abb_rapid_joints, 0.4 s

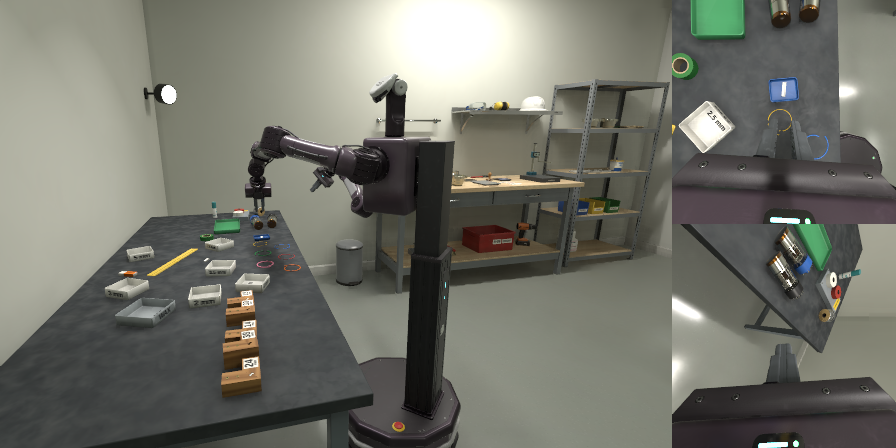R joints 39 -10 39 97 -47 -91 100, 652 -330 1048, 68 10 -73, 73 -3 68, 0. L joints 108 25 -114 73 -55 20 -85, 655 91 1019, 25 -29 -92, -77 -64 0, 17. Torso joints 745. Base. Camera -464 1304 1359, 49 -83 -25, -86 -51 0
T_ROB_R: MoveAbsJ [38.7,-10.5,38.6,97.3,-47.1,-91.1,99.7], vmax, fine, tool0;
T_ROB_R: g_MoveTo 0.0;
T_ROB_L: MoveAbsJ [107.8,24.9,-114.3,72.9,-54.7,19.6,-85.4], vmax, fine, tool0;
T_ROB_L: g_MoveTo 16.7;
Set_torso [744.7];
Set_base [0.0,0.0,0.0];

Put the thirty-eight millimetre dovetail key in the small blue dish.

T_ROB_L: MoveAbsJ [107.7,24.6,-114.3,72.3,-54.6,19.8,-85.6], vmax, fine, tool0;
Set_base [-0.1,0.0,0.0];
